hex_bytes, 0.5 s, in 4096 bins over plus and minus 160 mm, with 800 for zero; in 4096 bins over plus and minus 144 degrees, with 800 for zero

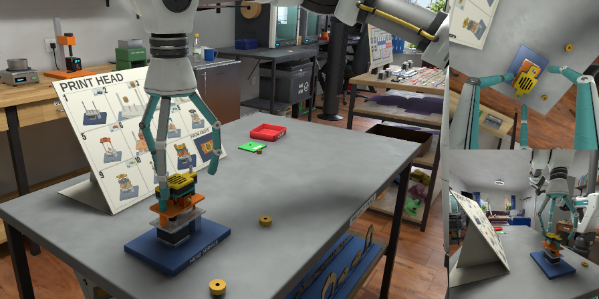R -85 277 627, 0 100 1, 80 0 -59, 99, tips 0 -33 200, 58 34 200, -58 33 200. Base. Camera 415, 0 34 94, 100 0 0

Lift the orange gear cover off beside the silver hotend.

7FB7F19C68057FB8016E8800800800800800800800800800800800800
